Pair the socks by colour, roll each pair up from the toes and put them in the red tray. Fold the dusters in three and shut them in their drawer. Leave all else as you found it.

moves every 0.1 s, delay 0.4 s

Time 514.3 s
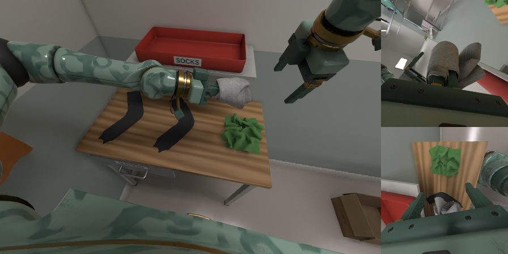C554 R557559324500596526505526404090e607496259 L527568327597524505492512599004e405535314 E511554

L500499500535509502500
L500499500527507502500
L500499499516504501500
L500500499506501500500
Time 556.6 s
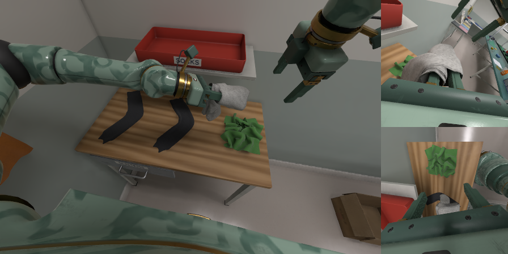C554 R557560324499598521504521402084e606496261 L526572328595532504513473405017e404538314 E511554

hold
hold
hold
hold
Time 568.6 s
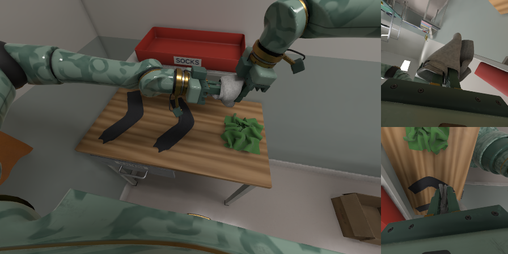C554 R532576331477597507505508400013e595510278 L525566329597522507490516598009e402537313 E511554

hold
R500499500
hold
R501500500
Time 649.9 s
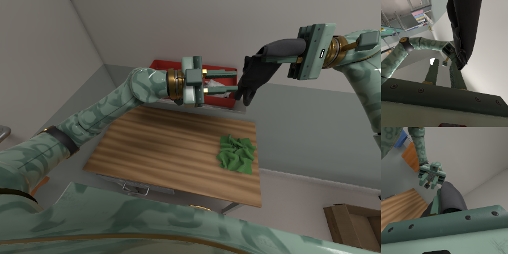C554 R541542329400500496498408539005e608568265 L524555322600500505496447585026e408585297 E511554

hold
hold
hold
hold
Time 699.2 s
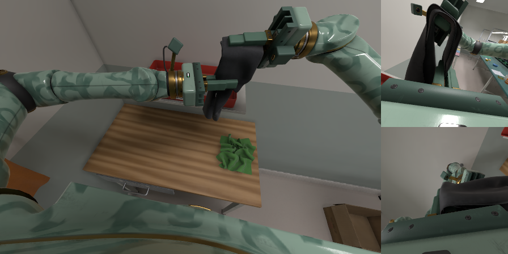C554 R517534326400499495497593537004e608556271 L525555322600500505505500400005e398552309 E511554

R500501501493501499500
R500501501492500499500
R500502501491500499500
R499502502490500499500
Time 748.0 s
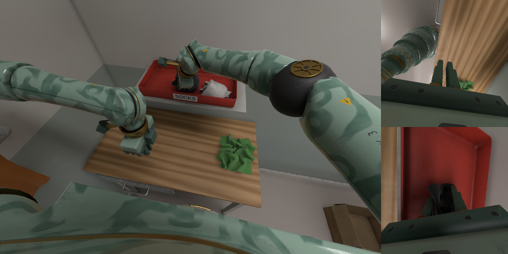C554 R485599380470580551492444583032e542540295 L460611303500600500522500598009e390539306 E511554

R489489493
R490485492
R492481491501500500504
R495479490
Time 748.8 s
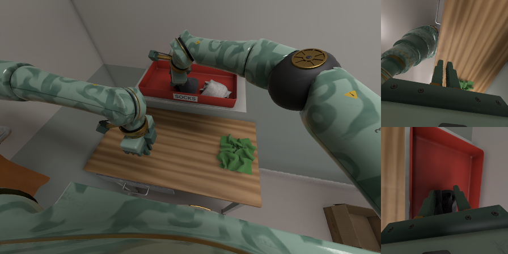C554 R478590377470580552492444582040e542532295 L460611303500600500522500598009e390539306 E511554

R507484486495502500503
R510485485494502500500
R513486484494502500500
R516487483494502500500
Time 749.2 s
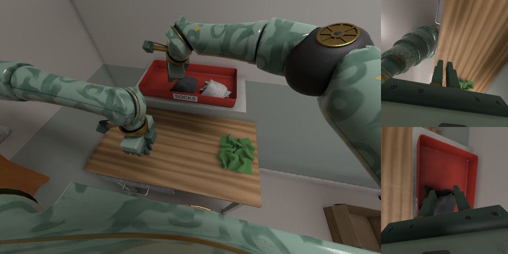C554 R478582372470582550493447584040e545525295 L460611303500600500522500598009e390539306 E511554

R518488483495501500500
R519490484495501500500
R518492485496501499503
R514494488496501499500
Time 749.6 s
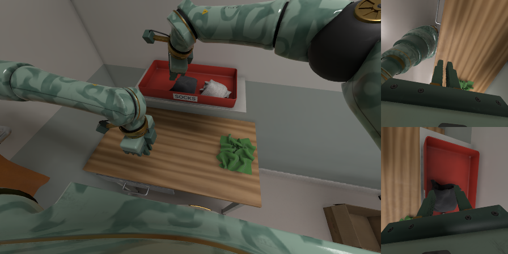C554 R482576366471585544496453588043e552518294 L460611303500600500522500598009e390539306 E511554

R510496492497501500500
R506498496
hold
hold
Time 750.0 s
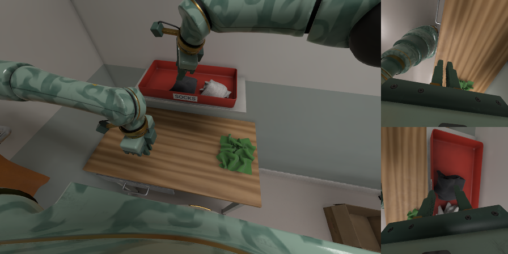C554 R489572359472588539497458591046e560513293 L460611303500600500522500598009e390539306 E511554

hold
hold
hold
R500500499
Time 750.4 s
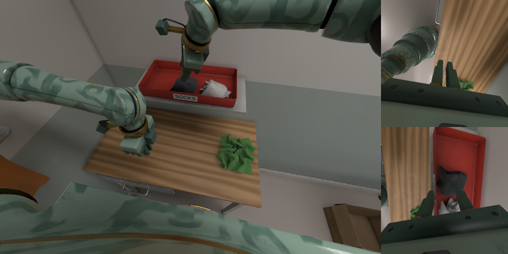C554 R491571358472588538498460592046e562513292 L460611303500600500522500598009e390539306 E511554

R499500498499500501500
R498499497498501503500e502499499
R497499495497501506500
R497499493496501508500e507498499
R496498492495502510500e509497498
R494496491493503513500e511498498
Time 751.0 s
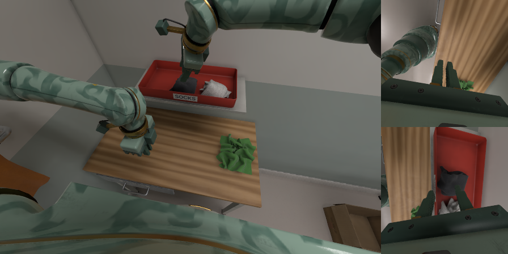C554 R491571357471588537499461592046e562513292 L460611303500600500522500598009e390539306 E511554

R493494490492504515500e513499498
R493492490491505517500e515499497 L500500500
R494489490490507520500e517499497
R495485492489509522500e519499496
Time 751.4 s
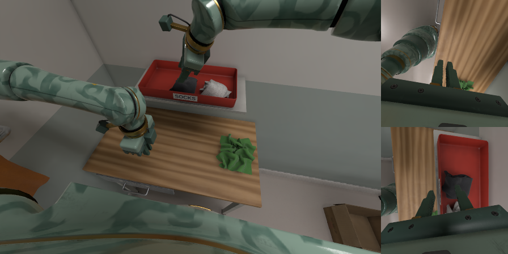C554 R489570354459586531507469595046e565512292 L460611303500600500522500598009e390539306 E511554

R497481494489511524500e522500495
R499478497488513525500e523501494
R502476502487516526500e523501493
R508474507486519526500e523500492
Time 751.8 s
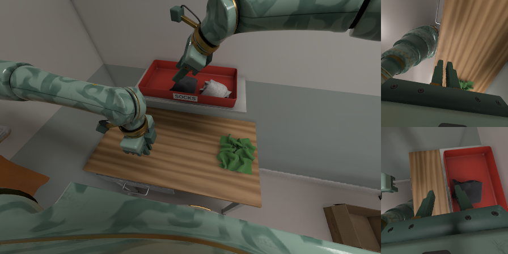C554 R486566350439575526523486596046e572511290 L460611303500600500522500598009e390539306 E511554

R514474511485522526500e525502491
R521475516485524527500e526501489
R529479520484527526500
R539485523482530525500
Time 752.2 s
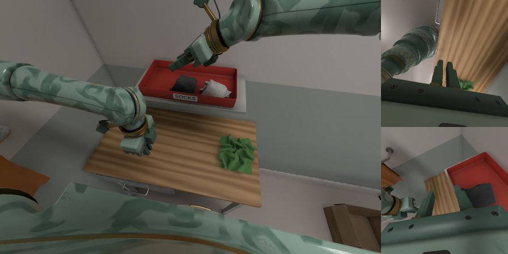C554 R487556351421553531545516588046e582511287 L460611303500600500522500598009e390539306 E511554

R546491523481531523500
R552499521480532521500e525502485
R558508518479534519500
R562519512477534517500e524503483
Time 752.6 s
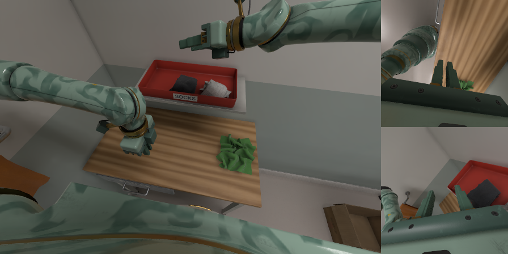C554 R500547359421532552561554558046e592511282 L460611303500600500522500598009e390539306 E511554

R564526504476534515500e523505483
R564534494474533512500e522504482
R561540484473531510500e520503482
R556542475472530509500e518502482
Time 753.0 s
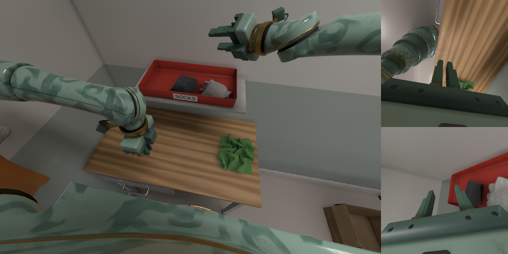C554 R524550366443532576556582507046e603512275 L460611303500600500522500598009e390539306 E511554

R551544466472527507500e516503483
R544543458471525506500e515503483
R537541452471522505500e513502484
R529537447472519504500e512504485
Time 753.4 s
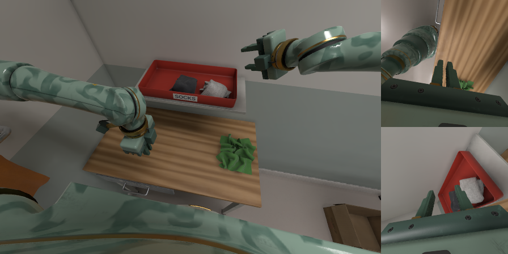C554 R550567360472555579532583453046e612515267 L460611303500600500522500598009e390539306 E511554

R523531446473516503500e511502485
R517527446474513503500e509503487
R512522448476511503500e508503488
R508516451478509503500e508502488
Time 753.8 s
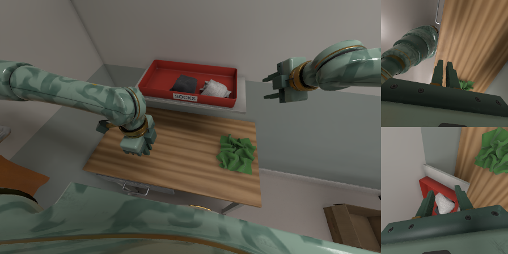C554 R565584340488582557504557418046e618516259 L460611303500600500522500598009e390539306 E511554

R505511455480507503500e506502490
R503509461483506502500e505503492
R501506467486504502500e504502493
R500503474489503502500e503503495
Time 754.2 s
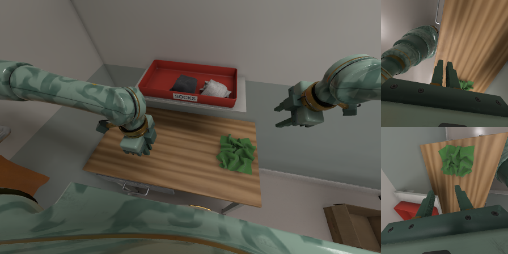C554 R571594318490596528486526404046e622518253 L460611303500600500522500598009e390539306 E511554

R500501482492502501500
R499501489495501501500
R499501495
R500500498499500500500
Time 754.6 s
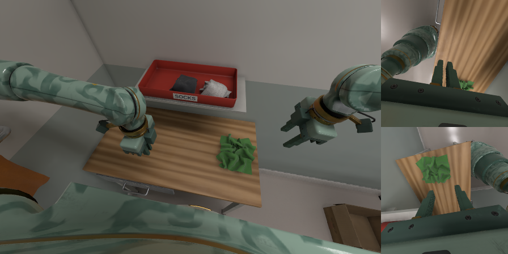C554 R571597303487599508479505402046e624519249 L460611303500600500522500598009e390539306 E511554

hold
hold
hold
hold
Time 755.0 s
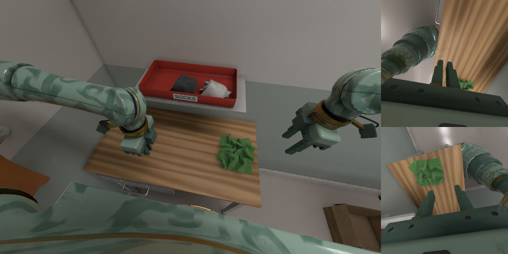C554 R571597300487599503478500402046e625520249 L460611303500600500522500598009e390539306 E511554

hold
R499499501
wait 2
L501499500
L506498500
L512497501500500499505
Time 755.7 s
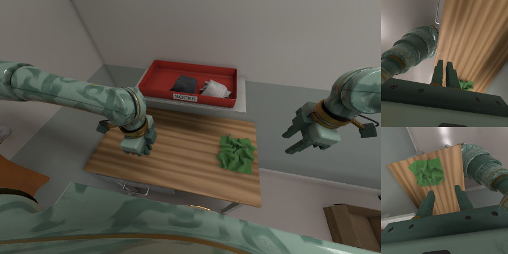C554 R571597301487599503478500402046e624520249 L460611303500600500522500598009e390539306 E511554

L520496502
L527494503500500499509
L533493505500500498500
L537492505500500497505
L539492504499500497500
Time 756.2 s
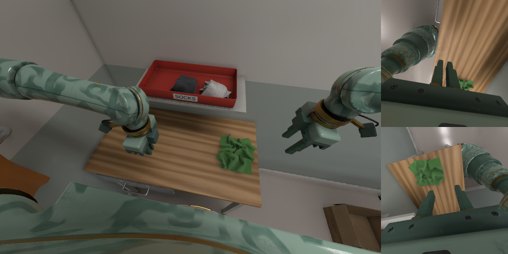C554 R571597301487599503478500402046e625520250 L463610304501600500522500598014e394539309 E511554

L539492504499499497504
L539492505
L539492505500500497505
L539491505
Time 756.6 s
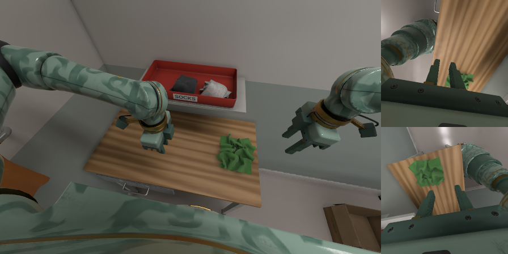C554 R571597301487599503478500402046e624520249 L478607306503600500522500598023e408537316 E511554

L538492505500500497504
L539491505500500497500
L539492504500500497505
L539492505500500497500
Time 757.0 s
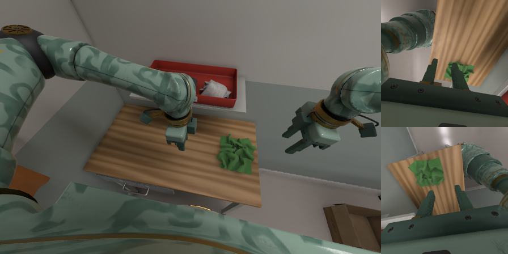C554 R571597301487599503478500402046e624520249 L494604307506600498521500598032e423536321 E511554

L538492505500500497503
L534493504500500497500
L530494503
L523495503500500498500
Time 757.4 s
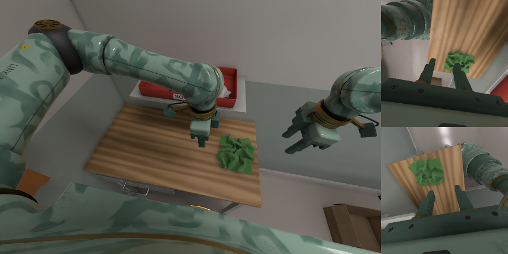C554 R571597301487599503478500402046e624520249 L511601309510600498521500598041e437535322 E511554

L516496502
L508498501
hold
hold
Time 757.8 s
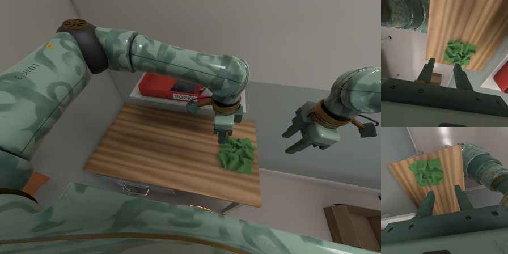C554 R571597301487599503478500402046e624520249 L525598311512599497521500598044e448534321 E511554

hold
hold
hold
R500503500e501506499 L499502500e498505500
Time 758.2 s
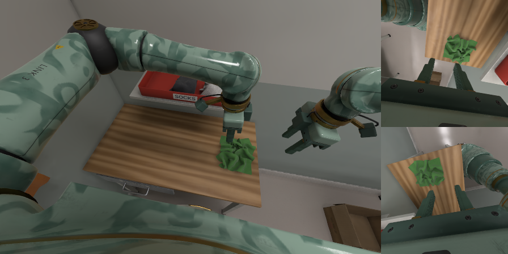C554 R571597301487599503478500402046e624520249 L528597311513599497521500598044e450535321 E511554

R500507500e502514499 L499506500e499508501
R500512499e503520499 L500512500e500511501
R500516499e503524500 L500516500e500513502
R499520500e503528500 L500520500e500518502
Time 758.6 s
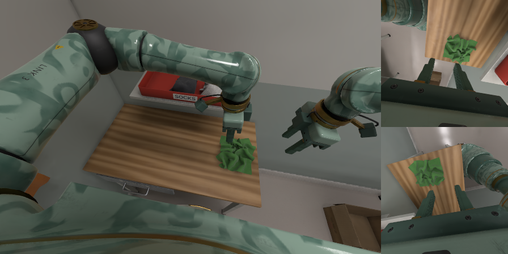C554 R571597301487599503478500402046e625520249 L528597311513599498521500598044e449535321 E511554

R499525500e503531501 L500525500e500522503
R499526500e503532501 L500526500e501523503
R500525500e503531501 L500525500e500523503
R500521500e502526500 L500520499e500520503
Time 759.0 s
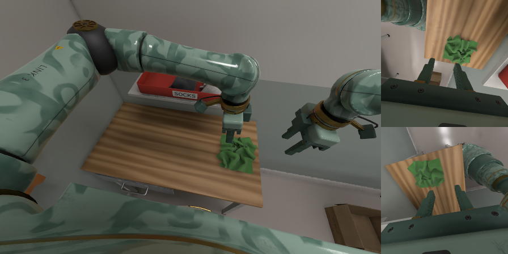C554 R571598300487599503478500402046e625524249 L528598311513599497521500598044e449535321 E511554

R500521500500500501500e502526501 L500521499e500520503
R499519499e502524501 L499519499e500518503
R500517500e502522501 L500518500e500517503
R500517500e502522501 L500517500e500517503
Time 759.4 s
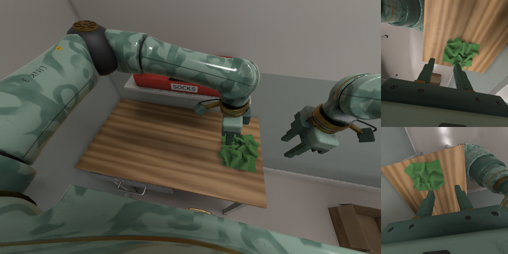C554 R570599298487599503478500402046e626527247 L528599309513599498521500598044e449535320 E511554

R499517499e502521502 L500517500e500517503
R499516499e502520502 L500515500e500515504
R500519500e502523502 L499519499499500500500e500518504
R500520500e502525502 L499520499e500519504
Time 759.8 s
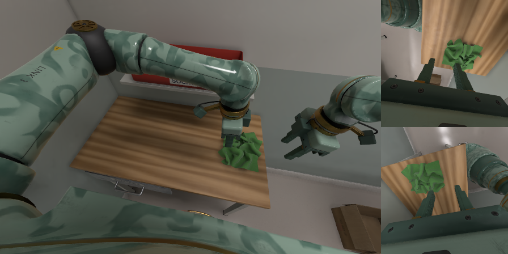C554 R570599297486599503478500402046e627529246 L527600307513599497521500598044e449535320 E511554

R500519500e502524502 L500520500e501519504
R500519499e502523502 L500519500e501519505
R500522499e502526502 L500522500e501521505
R499521500e502526503 L500521500e501520505
